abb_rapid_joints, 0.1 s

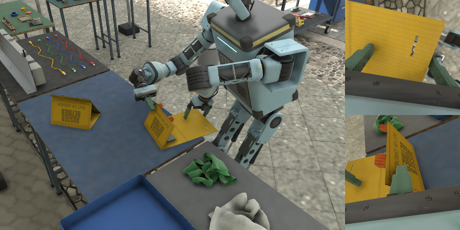R joints 49 22 -27 85 -87 80 -70, 489 -68 905, -9 90 -42, 100 9 -1, 0. L joints 108 -8 -130 122 -134 65 60, 263 -40 812, 29 -15 -95, -96 -9 -28, 110. Torso joints 468. Base. Camera 844 1122 1792, -29 -75 -60, -93 36 0
T_ROB_R: MoveAbsJ [48.5,22.0,-27.4,85.0,-86.9,79.6,-69.6], vmax, fine, tool0;
T_ROB_R: g_MoveTo 0.0;
T_ROB_L: MoveAbsJ [107.8,-7.6,-129.8,121.6,-133.8,65.1,60.1], vmax, fine, tool0;
T_ROB_L: g_MoveTo 109.8;
Set_torso [468.2];
Set_base [0.0,0.0,0.0];

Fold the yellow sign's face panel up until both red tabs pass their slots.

T_ROB_R: MoveAbsJ [48.6,21.8,-27.4,84.7,-86.9,79.6,-69.7], vmax, fine, tool0;
T_ROB_L: MoveAbsJ [109.9,-6.6,-128.4,123.0,-132.8,65.1,59.0], vmax, fine, tool0;
Set_base [-0.1,0.0,0.0];
